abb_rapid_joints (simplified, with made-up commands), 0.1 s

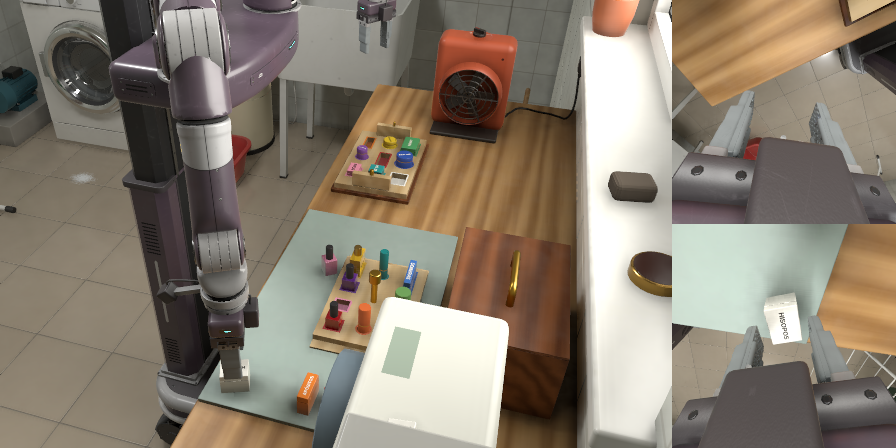R joints 59 63 20 80 2 16 -83, 273 -545 925, 1 0 -100, 38 -93 0, 49. L joints 58 26 33 105 1 16 -94, 233 469 1062, 0 -1 -100, -58 -82 1, 60. Torso joints 920. Base. Camera 636 -1183 1722, -23 77 -60, 95 30 1
T_ROB_R: MoveAbsJ [59.4,63.3,20.3,79.9,1.6,16.3,-83.2], v10, fine, tool0;
T_ROB_R: g_MoveTo 49.2;
T_ROB_L: MoveAbsJ [58.5,26.5,32.9,105.2,0.6,15.8,-94.3], v10, fine, tool0;
T_ROB_L: g_MoveTo 59.8;
Set_torso [920.4];
Set_base [0.0,0.0,0.0];

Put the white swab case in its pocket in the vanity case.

T_ROB_R: MoveAbsJ [59.4,65.0,20.3,78.6,1.6,15.9,-83.3], v80, fine, tool0;
T_ROB_L: MoveAbsJ [58.5,26.4,32.9,105.3,0.6,15.8,-94.3], v10, fine, tool0;
Set_base [0.0,0.2,0.0];
